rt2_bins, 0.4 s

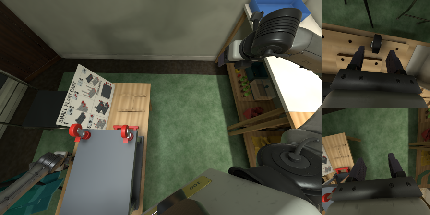R 369 -416 529, 37 -21 -91, -49 -87 0, 58. L 446 513 117, 17 30 -94, 87 -49 0, 56. Base. Head -29 69. Camera 209 -27 869, 32 -17 -93, -48 -88 0

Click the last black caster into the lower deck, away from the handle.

0 128 128 128 128 128 128 98 134 139 97 126 129 128 102 128 128 128 128 128
